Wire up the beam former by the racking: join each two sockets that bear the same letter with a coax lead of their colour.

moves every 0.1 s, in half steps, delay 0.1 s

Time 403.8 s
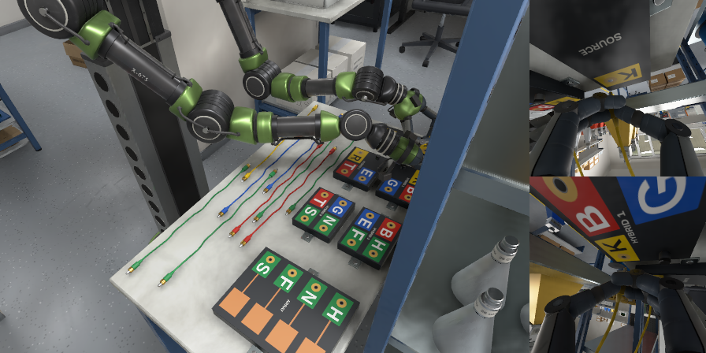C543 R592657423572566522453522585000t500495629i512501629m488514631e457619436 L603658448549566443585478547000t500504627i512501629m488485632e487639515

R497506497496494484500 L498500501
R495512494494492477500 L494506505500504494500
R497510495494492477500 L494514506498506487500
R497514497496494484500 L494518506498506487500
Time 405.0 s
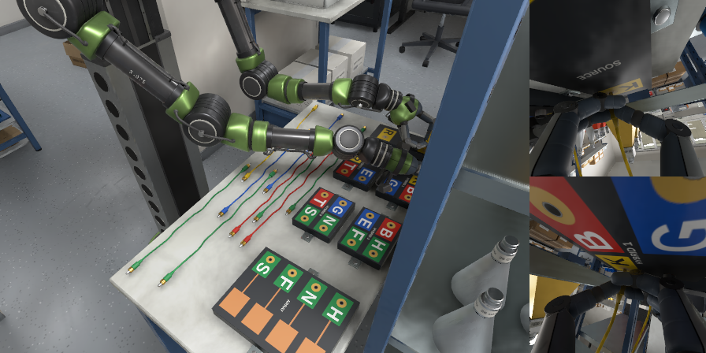C543 R592662422579556524453532582000t500495629i512501629m488514631e455621435 L603662449551562441585473545000t500504627i512501629m488485632e484641517

Rt500511493i500492494m500481485 Lt500486489i500510492m500517490
Rt500512492i500491493m500479484 Lt500484487i500511491m500519488
Rt500514490i500490492m500477482 Lt500483485i500512490m500520487
R496502499 L498504499t500483486
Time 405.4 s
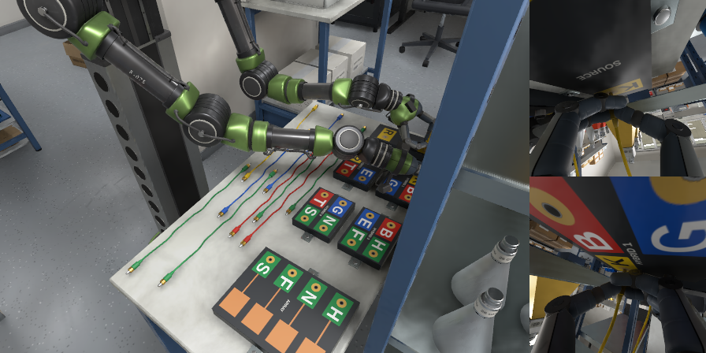C543 R592662422579556524453532582000t500496628i512499628m488514631e455621435 L603662449551562440585473545000t500504627i512502628m488485632e484641517

R496506499t500514492 L498508499i500511491
R496510499498500508500 L498512499507500504500
R496512499495500517500 L498516501514500510500
R497514497492500527500 L498518501520500517500
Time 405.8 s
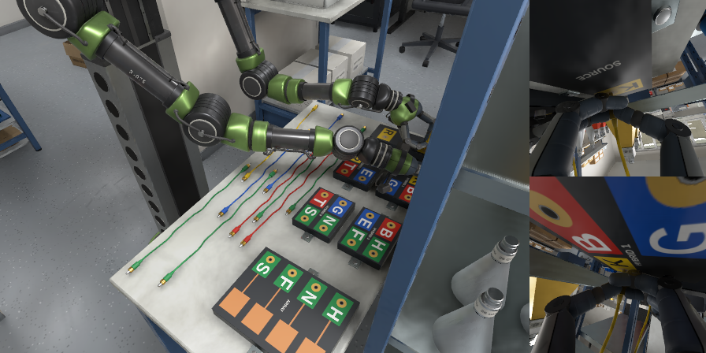C543 R592662422579557524452531582000t500496627i512498627m488514631e455621435 L603662449551562441585473545000t500504627i512503628m488485631e484640517

R497518497491500531500 L498522501523500522500
R496520499492500527500 L498522501519500519500
R494524498t500513493m500476481 L498526501
R494526498 L497528503
